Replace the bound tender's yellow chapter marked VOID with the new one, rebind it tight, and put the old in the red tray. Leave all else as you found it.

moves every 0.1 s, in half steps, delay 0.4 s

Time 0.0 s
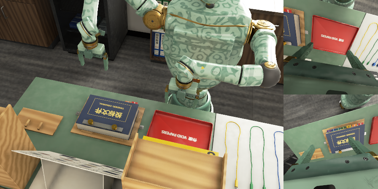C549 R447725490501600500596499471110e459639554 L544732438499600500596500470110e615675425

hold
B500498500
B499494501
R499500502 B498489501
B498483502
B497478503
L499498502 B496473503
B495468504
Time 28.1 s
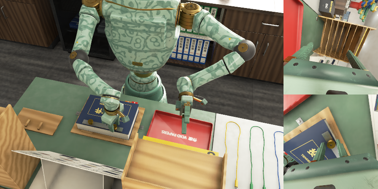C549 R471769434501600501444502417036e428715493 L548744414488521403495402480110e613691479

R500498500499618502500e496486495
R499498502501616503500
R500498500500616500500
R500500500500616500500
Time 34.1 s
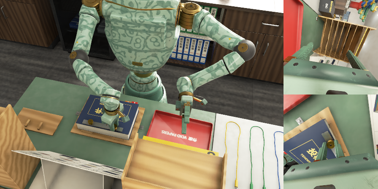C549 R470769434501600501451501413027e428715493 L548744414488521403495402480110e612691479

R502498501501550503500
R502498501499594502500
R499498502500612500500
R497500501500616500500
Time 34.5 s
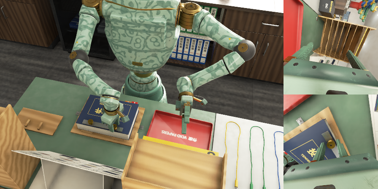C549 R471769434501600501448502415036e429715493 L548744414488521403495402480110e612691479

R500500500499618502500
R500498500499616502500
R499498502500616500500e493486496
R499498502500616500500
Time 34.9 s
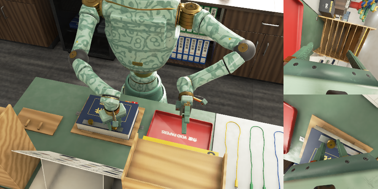C549 R471769434501600501403501477036e428714493 L548744414488521403495402480110e612691479

R500498500500616500500
R500498500499616502500
R499498502501616503500
R499500502500616500500
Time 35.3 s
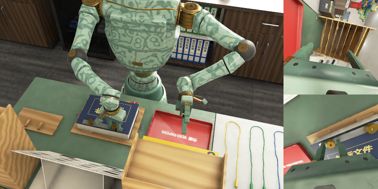C549 R471769434501600501421501562036e427712492 L548744414488521403495402480110e612691479

R500500500500618500500
R500498500500616500500
R502498501500616500500e496484495
R499498502500616500500
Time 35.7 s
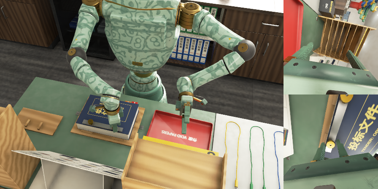C549 R471769434501600500499500600036e426710492 L548744414488521403495402480110e612691479

R499498502500616500500
R500498500500616500500
R499500502500616500500
R502498501500616500500
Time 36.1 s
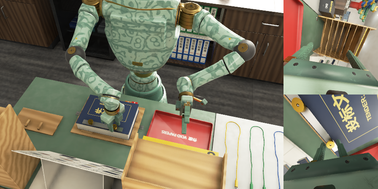C549 R470769434500600500577499564036e426707491 L548744414488521403495402480110e613691479

R500498500500616500500
R500498500500618500500
R499498502500616500500e500480496
R501498503500608500464
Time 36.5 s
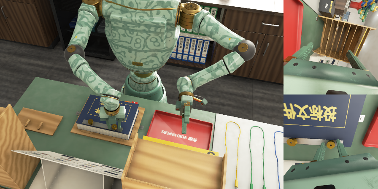C549 R470769434500600501598500480036e426705490 L548744414488521403495402480110e613691479

R499498502500568500500
R500500500
hold
R500500500500492500500
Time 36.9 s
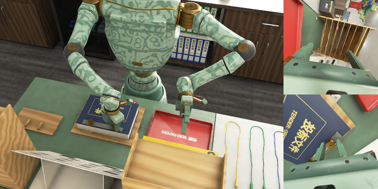C549 R471769434500600501548501412026e426701489 L548744414488521403495402480110e612691479

R500500500500450500500
R499500502500406500500
R499500502501386498500
R500500500501384498500
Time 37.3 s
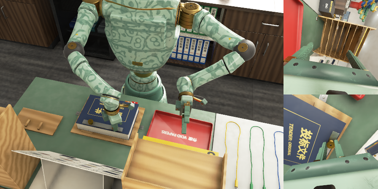C549 R471769434500600501541501409025e426701489 L548744414488521403495402480110e612691479

R500500500500384500500
R500500500500382500500
R500500500501384498500
R500500500501384498500
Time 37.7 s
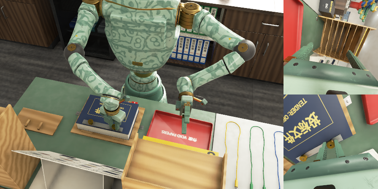C549 R471769434500600501594500465025e426704490 L548744414488521403495402480110e612691479

R502500501499384497500
R502500501499384497500
R502500501501382498500
R502500501500384500500
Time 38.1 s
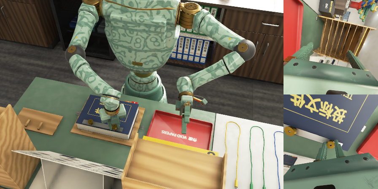C549 R470769434500600501586499551025e426707491 L548744414488521403495402480110e612691479

R501500503500384500500e499504502
R501500503501384498500
R502500501501384498500
R502500501500384500500
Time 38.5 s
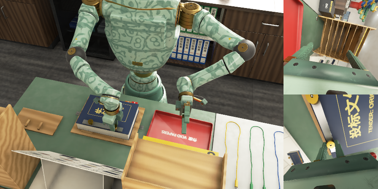C549 R470769434500600500514500599025e427710492 L548744414488521403495402480110e612691479

R501500503500382500500
R501500503501384498500
R501500503501384498500
R501500503501382498500
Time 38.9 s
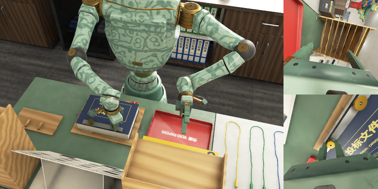C549 R470769434501600501432500573025e427711492 L548744414488521403495402480110e612691479

R501500503501382498500
R501500503501384498500
R501500503501384498500
R501500503500390500500
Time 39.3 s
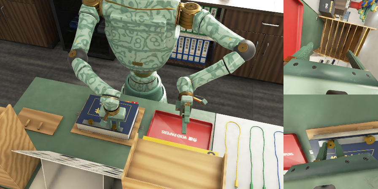C549 R470769434501600501400501492025e428713493 L548744414488521403495402480110e612691479

R501494503500432500500
R501490503
R501490503
hold
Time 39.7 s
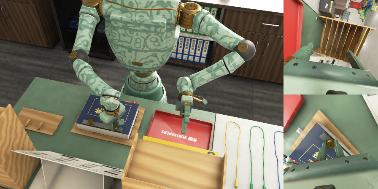C549 R471769434501600501442501419025e429715493 L548744414488521403495402480110e612691479

hold
hold
R499484502
R496474503497506501500
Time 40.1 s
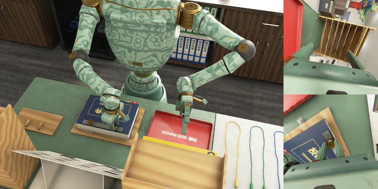C549 R471768434501600501450501413025e429715493 L548744414488521403495402480110e612691479

R480478508497544501500
R459486512500584500500e454486505
R444490516500600500500
R433492519500602500500
R416494526500598500500
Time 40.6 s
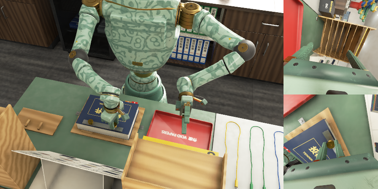C549 R470764434500600500444500417025e426713493 L548744414488521403495402480110e612691479

R399496533500592500500
R391498535501590498500
R389498534501588498500
R390498532500586500500
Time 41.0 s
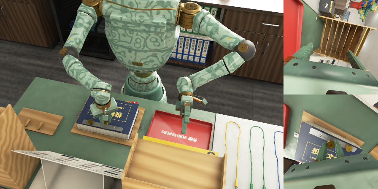C549 R457763438500600500403500477025e411711497 L548744414488521403495402480110e612691479

R390500532502586501500
R389500534502586501500
R389498534500586500500
R389498534500586500500
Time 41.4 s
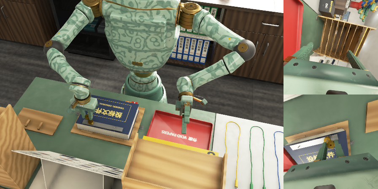C549 R433762445501600499410501544025e392708509 L548744414488521403495402480110e612691479

R392502533500588500500
R398514530500594500500
R408526528499598502500
R426542524499600502500
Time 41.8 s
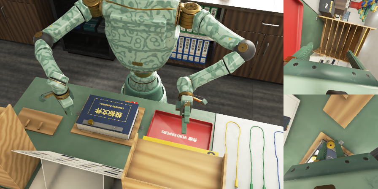C549 R408762452501600500457501590025e380705521 L548744414488521403495402480110e612691479

R443556517500602500500
R454564514500602500500
R464564513499594502500
R480546508499558502500
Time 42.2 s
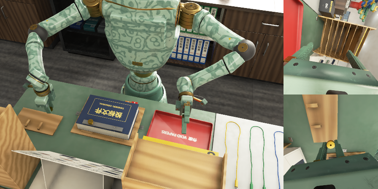C549 R387767458500600499528500596025e375704530 L548744414488521403495402480110e612691479

R495524502499520502500
R500514500
R500512500
R500508500
